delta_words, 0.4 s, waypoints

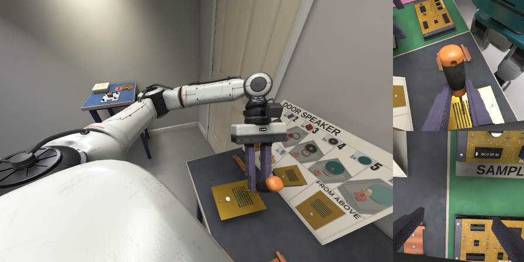R 355 387 -65, 0 100 0, 21 0 -98, 128. L 166 334 186, 5 82 -56, -100 0 -9, 26. Base. Camera 517, 0 62 78, 100 0 0

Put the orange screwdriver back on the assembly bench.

R right 0 open 1 L right 69 down 44 near 8 tipaway 26 ccw 4 tipleft 3 close 26 B500500500
